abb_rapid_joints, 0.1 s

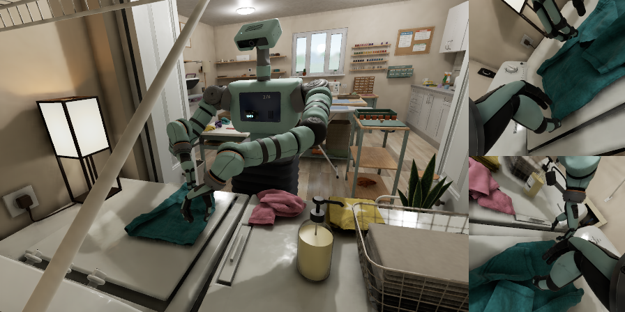R joints 33 30 -19 113 76 -106 39, 471 -136 103, 0 0 -100, 79 62 0, 34, tips 13 16 104, 17 63 105, 4 62 105. L joints 74 20 -63 54 98 -57 -19, 602 -32 77, 18 3 -98, -31 95 -3, 29, tips 12 -19 105, 17 -60 106, 3 -60 105. Torso joints 342. Base. Camera 1065 296 470, -86 -38 -35, -38 92 -6
T_ROB_R: MoveAbsJ [32.7,29.7,-18.9,112.6,76.2,-105.8,38.6], vmax, fine, tool0;
T_ROB_R: g_MoveTo 33.7;
T_ROB_R: Set_thumb [12.6,16.2,104.2];
T_ROB_R: Set_index [17.5,62.6,105.3];
T_ROB_R: Set_middle [3.6,62.5,105.1];
T_ROB_L: MoveAbsJ [74.0,19.8,-62.9,54.2,98.1,-56.6,-19.0], vmax, fine, tool0;
T_ROB_L: g_MoveTo 29.2;
T_ROB_L: Set_thumb [12.4,-18.5,104.7];
T_ROB_L: Set_index [17.5,-60.5,105.6];
T_ROB_L: Set_middle [3.5,-60.2,105.0];
Set_torso [342.1];
Set_base [0.0,0.0,0.0];

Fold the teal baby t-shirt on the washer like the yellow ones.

T_ROB_R: MoveAbsJ [32.7,29.7,-18.9,112.3,76.6,-105.5,37.6], vmax, fine, tool0;
T_ROB_R: g_MoveTo 33.2;
T_ROB_R: Set_thumb [12.6,17.0,104.2];
T_ROB_R: Set_index [17.4,61.9,105.4];
T_ROB_R: Set_middle [3.5,62.7,104.8];
T_ROB_L: MoveAbsJ [73.9,19.7,-62.9,54.0,98.1,-56.6,-19.2], vmax, fine, tool0;
T_ROB_L: g_MoveTo 29.6;
T_ROB_L: Set_thumb [12.4,-18.2,104.7];
T_ROB_L: Set_index [17.4,-60.7,105.7];
T_ROB_L: Set_middle [3.5,-59.4,104.7];
Set_base [0.0,0.1,0.0];
